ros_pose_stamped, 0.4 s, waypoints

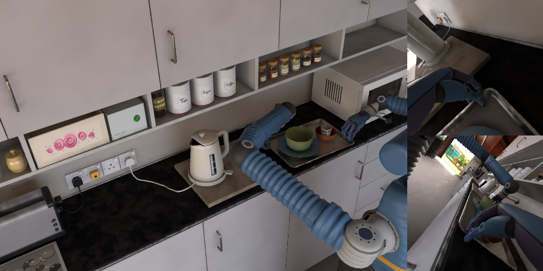R 645 -361 879, 6 35 -93, 13 92 36, 5, tips 14 32 144, 23 51 143, 6 53 142, -11 54 137. L 851 8 877, 17 -18 -97, -21 -97 15, 1, tips 15 -34 144, 27 -54 144, 6 -47 142, -10 -47 138. Camera -547 1109 2210, 72 -38 -58, -50 -86 -6
right_pose: {position: {x: 0.6450, y: -0.3614, z: 0.8794}, orientation: {x: 0.071, y: 0.981, z: 0.181, w: 0.016}}
right_gripper: {position: 0.0046}
right_thumb: {thumb_x: 0.0141, thumb_y: 0.0325, thumb_z: 0.1443}
right_index: {index_x: 0.0235, index_y: 0.0511, index_z: 0.1425}
right_middle: {middle_x: 0.0058, middle_y: 0.0530, middle_z: 0.1424}
right_ring: {ring_x: -0.0106, ring_y: 0.0535, ring_z: 0.1366}
left_pose: {position: {x: 0.8513, y: 0.0076, z: 0.8768}, orientation: {x: 0.987, y: -0.096, z: 0.093, w: 0.085}}
left_gripper: {position: 0.0013}
left_thumb: {thumb_x: 0.0153, thumb_y: -0.0340, thumb_z: 0.1439}
left_index: {index_x: 0.0268, index_y: -0.0536, index_z: 0.1445}
left_middle: {middle_x: 0.0062, middle_y: -0.0468, middle_z: 0.1424}
left_ring: {ring_x: -0.0105, ring_y: -0.0471, ring_z: 0.1378}

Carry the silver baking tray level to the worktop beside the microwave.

right_pose: {position: {x: 0.6459, y: -0.3606, z: 0.8777}, orientation: {x: 0.071, y: 0.981, z: 0.182, w: 0.016}}
right_gripper: {position: 0.0077}
right_thumb: {thumb_x: 0.0142, thumb_y: 0.0316, thumb_z: 0.1448}
right_index: {index_x: 0.0235, index_y: 0.0521, index_z: 0.1425}
right_middle: {middle_x: 0.0059, middle_y: 0.0551, middle_z: 0.1427}
right_ring: {ring_x: -0.0106, ring_y: 0.0562, ring_z: 0.1367}
left_pose: {position: {x: 0.8504, y: 0.0044, z: 0.8767}, orientation: {x: 0.987, y: -0.101, z: 0.094, w: 0.082}}
left_gripper: {position: 0.0034}
left_thumb: {thumb_x: 0.0151, thumb_y: -0.0333, thumb_z: 0.1440}
left_index: {index_x: 0.0237, index_y: -0.0549, index_z: 0.1439}
left_middle: {middle_x: 0.0054, middle_y: -0.0489, middle_z: 0.1428}
left_ring: {ring_x: -0.0105, ring_y: -0.0482, ring_z: 0.1378}
